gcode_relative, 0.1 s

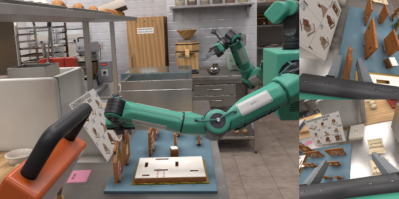R 437 -370 383, 82 21 -53, 16 -98 -13, 110. L 780 268 152, 0 -77 -63, -100 0 0, 36. Base. Camera 493 1798 582, 11 -98 -19, -99 -11 -5

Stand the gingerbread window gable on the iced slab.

T2 G91 G1 X0.1 Y-0.7 Z-2.1
